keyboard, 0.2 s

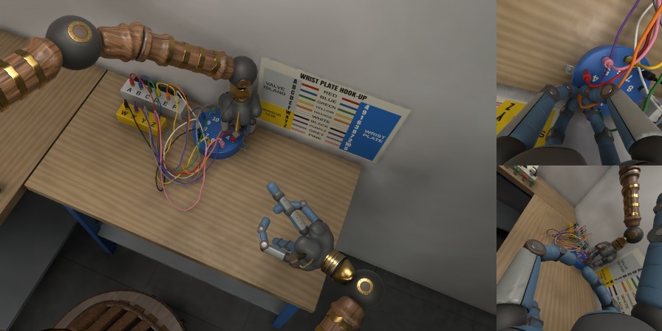R 97 995 375, -72 18 67, 68 0 73, 21, tips 0 -21 163, 146 0 157, 0 20 163, -146 0 157. L 23 1167 733, 0 100 3, -77 2 -63, 7, tips 0 14 179, 13 0 179, 0 -13 179, -14 0 179. Base. Camera 1243, 4 89 45, 100 -5 0

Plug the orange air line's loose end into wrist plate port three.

L> r2 w1 x7 thumb 0 14 6 index 19 0 10 middle 0 -19 10 ring -17 0 9
